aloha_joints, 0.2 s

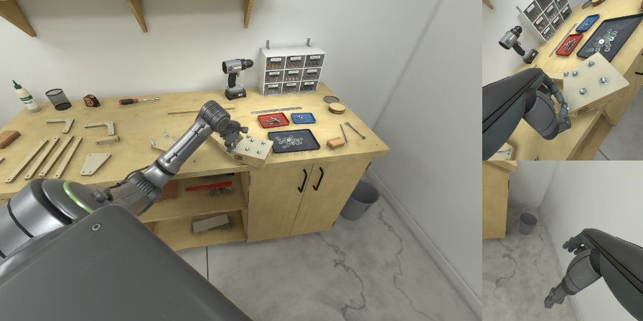R joints 25 44 94 40 -80 10, 688 -495 974, 0 0 -100, 100 0 0, 114, tips 18 -13 147, 25 124 148, 5 125 149, -15 125 145, -33 123 122. L joints 20 39 108 23 -92 33, 643 471 970, 0 0 -100, -94 -35 0, 4, tips 20 -38 129, 22 -68 130, 8 -53 80, -12 -49 72, -25 -48 65. Torso joints 812. Camera 122 48 1545, 58 42 -70, 59 -81 0
[0.356, 0.676, 1.877, 0.399, -1.604, 0.570, 0.04, 0.020, -0.038, 0.129, 0.022, -0.068, 0.130, 0.008, -0.053, 0.080, -0.012, -0.049, 0.072, -0.025, -0.048, 0.065, 0.432, 0.761, 1.637, 0.696, -1.392, 0.171, 1.00, 0.018, -0.013, 0.147, 0.025, 0.124, 0.148, 0.005, 0.125, 0.149, -0.015, 0.125, 0.145, -0.033, 0.123, 0.122, 0.812]

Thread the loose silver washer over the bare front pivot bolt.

[0.353, 0.675, 1.881, 0.397, -1.605, 0.572, 0.00, 0.021, -0.041, 0.127, 0.023, -0.065, 0.129, 0.008, -0.053, 0.079, -0.012, -0.049, 0.071, -0.025, -0.049, 0.064, 0.432, 0.761, 1.638, 0.696, -1.392, 0.171, 1.00, 0.018, -0.013, 0.147, 0.025, 0.124, 0.148, 0.005, 0.125, 0.149, -0.015, 0.125, 0.145, -0.033, 0.123, 0.122, 0.812]
